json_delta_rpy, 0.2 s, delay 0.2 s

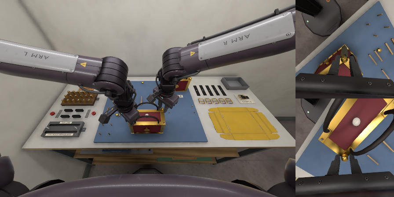R 435 -77 145, 0 0 -100, 70 72 0, 24. L 360 87 146, 0 0 -100, 70 71 0, 24. Base. Head 0 50. Camera 132 1 587, 64 0 -77, 0 -100 0

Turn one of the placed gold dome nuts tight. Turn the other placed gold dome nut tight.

{"right": {"position": {"x": -0.7, "y": 0.1, "z": 0.3}, "rotation": {"roll": 0.0, "pitch": 0.0, "yaw": -2.0}, "grip": 0.00}, "left": {"position": {"x": -0.5, "y": 0.6, "z": 0.5}, "rotation": {"roll": 0.0, "pitch": -0.4, "yaw": -1.8}, "grip": 0.00}}
